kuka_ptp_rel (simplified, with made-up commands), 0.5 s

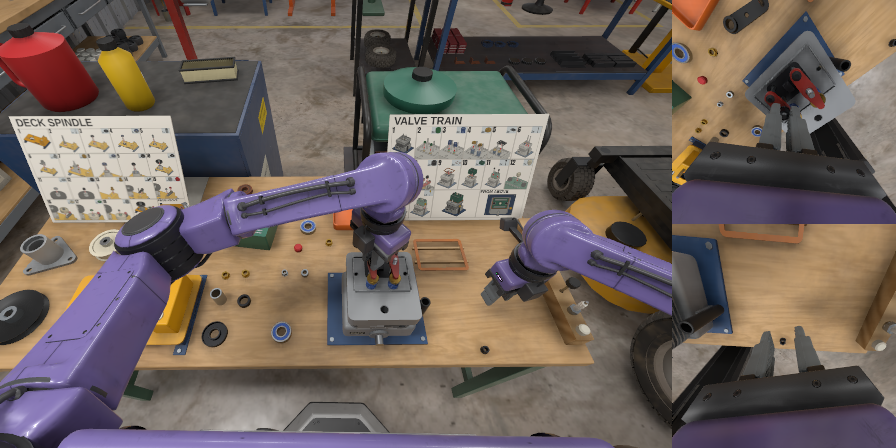R joints 102 85 62 128 -72 -92 -125, 378 -331 132, 0 0 -100, 27 -96 0, 31. L joints 75 7 104 95 -57 -130 -100, 413 -68 216, 0 0 -100, -78 -62 0, 13. Torso joints 808. Base. Camera 123 1 715, 60 1 -80, 1 -100 0

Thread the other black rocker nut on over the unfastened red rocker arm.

R: PTP_REL {A1 0.00, A2 0.45, A3 -0.04, A4 0.47, A5 -0.20, A6 -0.11, A7 0.11}
L: PTP_REL {A1 0.53, A2 0.15, A3 -0.16, A4 0.11, A5 0.64, A6 0.01, A7 0.39}
L: GRIP(24.2)
